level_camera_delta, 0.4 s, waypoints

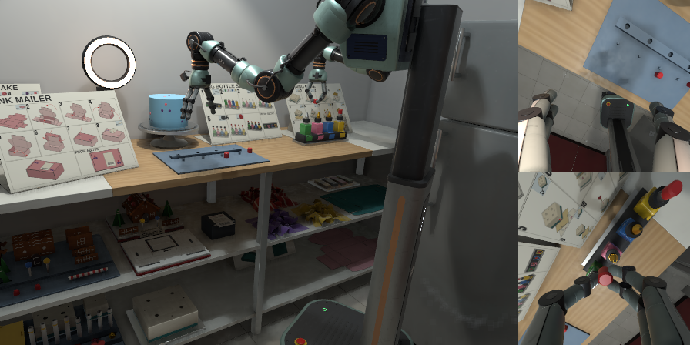R 295 252 1907, 0 100 0, 95 0 -30, 10, tips 0 -15 145, 12 14 146, -12 11 147. L -193 245 1345, 0 100 0, 53 0 85, 126, tips 0 75 145, 12 -74 147, -12 -74 147. Base. Camera 466, 2 32 95, 100 -6 0

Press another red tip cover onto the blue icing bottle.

R499500499500500500490t500511495i500490496m500490496 L499500499500500500500 B491492453
